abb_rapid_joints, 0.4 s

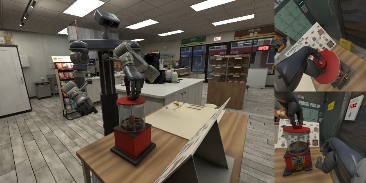R joints 56 9 -49 105 44 -52 -3, 537 -148 1086, 35 55 -76, 92 -6 38, 8, tips 17 31 106, 18 64 108, 7 43 74, -10 40 66, -21 39 59. L joints 2 67 -53 73 23 -93 58, 613 0 1170, 1 -6 -100, -99 -17 0, 27, tips 14 -26 124, 23 -68 125, 7 -67 125, -10 -43 56, -22 -41 51. Torso joints 747. Base. Camera 1130 -170 1314, -91 35 -22, 37 93 -4
T_ROB_R: MoveAbsJ [56.1,8.9,-48.8,104.9,44.2,-52.3,-2.7], vmax, fine, tool0;
T_ROB_R: g_MoveTo 7.8;
T_ROB_R: Set_thumb [17.4,30.6,106.2];
T_ROB_R: Set_index [17.9,63.6,107.8];
T_ROB_R: Set_middle [6.5,43.1,74.0];
T_ROB_R: Set_ring [-9.7,40.4,65.9];
T_ROB_R: Set_little [-21.0,39.5,59.2];
T_ROB_L: MoveAbsJ [2.3,67.3,-52.7,73.0,22.6,-93.2,57.6], vmax, fine, tool0;
T_ROB_L: g_MoveTo 26.8;
T_ROB_L: Set_thumb [14.1,-25.8,124.4];
T_ROB_L: Set_index [23.2,-68.3,125.0];
T_ROB_L: Set_middle [6.9,-66.9,124.6];
T_ROB_L: Set_ring [-10.1,-43.2,55.5];
T_ROB_L: Set_little [-21.8,-41.4,50.9];
Set_torso [746.7];
Set_base [0.0,0.0,0.0];

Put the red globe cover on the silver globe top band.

T_ROB_R: MoveAbsJ [56.0,9.0,-48.9,104.9,44.2,-52.3,-2.6], vmax, fine, tool0;
T_ROB_R: g_MoveTo 8.0;
T_ROB_R: Set_thumb [18.0,30.2,105.9];
T_ROB_R: Set_index [17.9,64.2,107.7];
T_ROB_R: Set_middle [6.5,43.2,74.1];
T_ROB_R: Set_ring [-9.7,40.4,66.1];
T_ROB_R: Set_little [-20.8,39.5,59.2];
T_ROB_L: MoveAbsJ [2.3,67.1,-52.8,73.0,22.4,-93.1,57.6], vmax, fine, tool0;
T_ROB_L: g_MoveTo 30.6;
T_ROB_L: Set_thumb [14.3,-23.5,124.4];
T_ROB_L: Set_index [23.4,-71.0,125.2];
T_ROB_L: Set_middle [7.5,-69.4,124.9];
T_ROB_L: Set_ring [-10.2,-43.5,55.3];
T_ROB_L: Set_little [-21.4,-41.4,50.9];
